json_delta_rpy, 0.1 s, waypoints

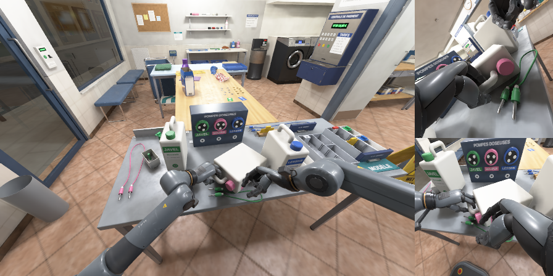R 407 -130 1007, -23 60 -77, 97 8 -23, 14, tips 16 25 123, 25 67 125, 6 44 75, -13 40 67. L 508 -12 920, 31 -34 -89, -61 65 -46, 15, tips 17 -31 124, 25 -63 125, 6 -62 125, -13 -40 67. Base. Camera 135 4 1461, 77 3 -63, 4 -100 0

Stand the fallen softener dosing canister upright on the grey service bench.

{"right": {"position": {"x": 1.1, "y": 0.8, "z": -0.1}, "rotation": {"roll": -0.3, "pitch": -0.1, "yaw": -0.7}, "grip": 0.13, "thumb": {"thumb_x": 0.8, "thumb_y": 0.1, "thumb_z": 1.0}, "index": {"index_x": 0.3, "index_y": 0.2, "index_z": 0.1}, "middle": {"middle_x": 0.0, "middle_y": 0.0, "middle_z": 0.1}, "ring": {"ring_x": 0.0, "ring_y": 0.0, "ring_z": 0.1}}, "left": {"position": {"x": 1.2, "y": 0.2, "z": -0.6}, "rotation": {"roll": 0.2, "pitch": 0.2, "yaw": -0.1}, "grip": 0.03, "thumb": {"thumb_x": 0.0, "thumb_y": -6.6, "thumb_z": 0.0}, "index": {"index_x": -0.2, "index_y": 6.8, "index_z": 0.0}, "middle": {"middle_x": 0.0, "middle_y": 6.7, "middle_z": 0.1}, "ring": {"ring_x": 0.0, "ring_y": -0.7, "ring_z": -0.1}}}
